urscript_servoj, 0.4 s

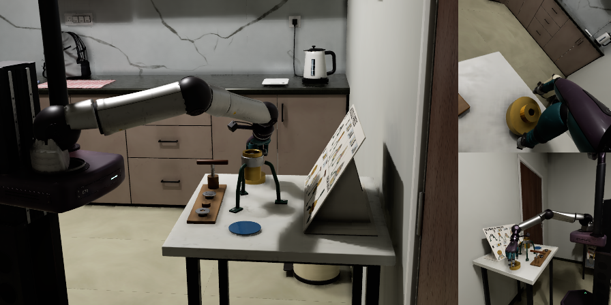R joints -36 80 55 49 -22 51 -67, 340 612 47, 0 0 -100, -58 82 0, 92, tips 15 -7 124, 23 97 127, 6 103 125, -10 40 66, -21 39 59. Torso joints 748. Base. Camera 1043 -1085 630, -41 87 -28, 91 42 -3
servoj([-0.6272, 1.3941, 0.9573, 0.8538, -0.3860, 0.8947, -1.1651])
rq_move(11)
set_thumb([0.015, -0.007, 0.124])
set_index([0.023, 0.097, 0.127])
set_middle([0.006, 0.103, 0.125])
set_ring([-0.010, 0.040, 0.066])
set_little([-0.021, 0.039, 0.059])
set_torso([0.748])
set_base([0.000, 0.000, 0.0000])

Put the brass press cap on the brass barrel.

servoj([-0.6314, 1.4361, 0.9482, 0.8450, -0.3899, 0.8662, -1.1892])
rq_move(15)
set_thumb([0.015, -0.007, 0.125])
set_index([0.024, 0.101, 0.125])
set_middle([0.006, 0.101, 0.125])
set_ring([-0.010, 0.040, 0.067])
set_little([-0.021, 0.038, 0.059])
set_base([0.000, 0.000, 0.0001])
